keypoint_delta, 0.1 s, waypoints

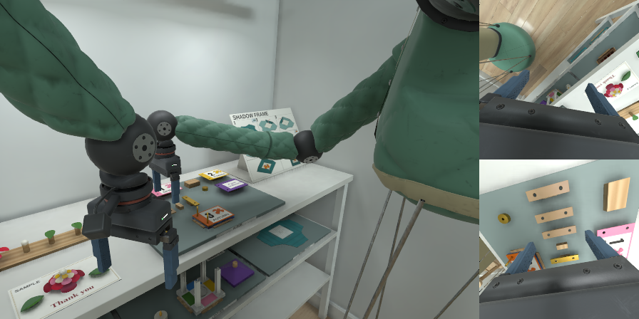R -214 364 768, 0 100 0, -69 0 72, 97. L -154 306 359, 0 100 1, -96 0 27, 110. Base. Camera 442, 1 31 95, 100 -3 0

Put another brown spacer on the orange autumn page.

R500520501501499499501500499 L499500501501501498501500498 B500500500
